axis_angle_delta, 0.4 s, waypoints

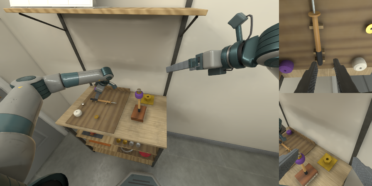R 538 -138 1302, 67 45 -59, 46 -87 -14, 128. L 644 410 970, 5 53 -85, -100 0 -6, 38. Base. Camera 138 9 1512, 72 8 -69, 11 -99 0

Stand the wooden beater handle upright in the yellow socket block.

right position: 0.0 -0.1 0.0; rotation: 0.54 -0.69 0.47 0.1
left position: 2.3 0.1 -4.8; rotation: 0.92 0.20 -0.34 14.0
base: 0.0 0.0 0.0
